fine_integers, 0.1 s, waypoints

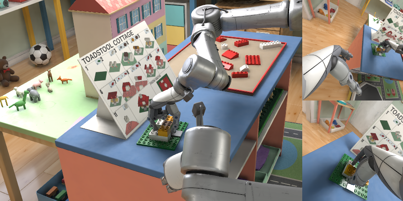R 650 -70 47, 0 0 -100, 91 -41 0, 26, tips 14 21 134, 16 80 135, 7 47 75, -11 44 66. L 603 299 176, -53 -63 -57, -83 25 50, 104, tips 9 10 133, 25 -112 135, 6 -113 135, -11 -113 131. Base. Camera 719 974 716, -3 -88 -48, -100 7 -7
65042,-6999,4714,-26386,-16998,53,2620,1372,2076,13365,1595,7955,13518,666,4676,7462,-1071,4407,6601,60328,29853,17596,15040,-15786,1183,10370,876,994,13308,2490,-11245,13485,650,-11257,13531,-1136,-11314,13133,0,0,0

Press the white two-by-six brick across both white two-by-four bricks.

64586,-8279,7956,-26422,-17019,89,3081,1279,1716,13362,1593,8483,13519,666,4727,7882,-1071,4340,7043,60297,29828,17615,15047,-15786,1180,10370,877,991,13309,2492,-11246,13485,650,-11256,13531,-1137,-11314,13133,-13,-5,3
